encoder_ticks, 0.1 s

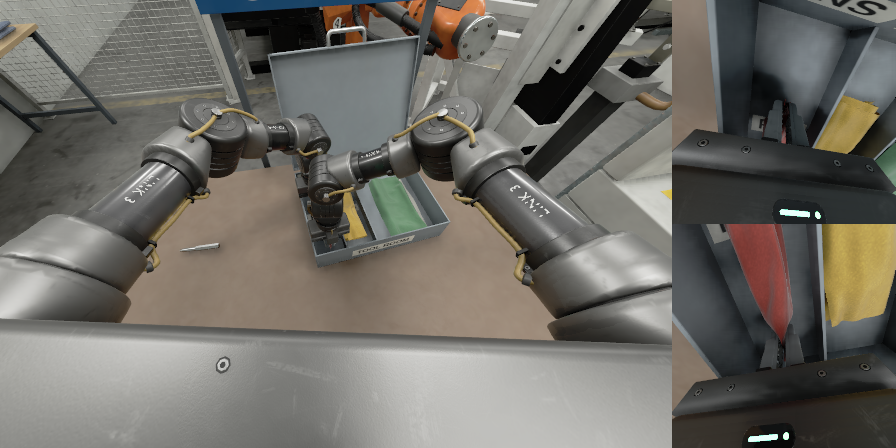R joints 85 -10 -121 82 -60 -1 -15, 452 35 845, 0 0 -100, 31 -95 0, 6. L joints 83 -1 -120 53 -61 11 -13, 607 89 845, 0 0 -100, 31 -95 0, 7. Torso joints 810. Base. Head 2 58. Camera 119 3 1492, 53 2 -85, 4 -100 0
3015,1932,676,2983,1365,2034,1880,6,2991,2039,680,2654,1352,2176,1899,7,810,0,0,2048,2072,2708

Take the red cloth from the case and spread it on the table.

3024,1934,682,2992,1359,2037,1885,7,2999,2043,686,2666,1346,2176,1903,7,810,0,0,2048,2073,2709
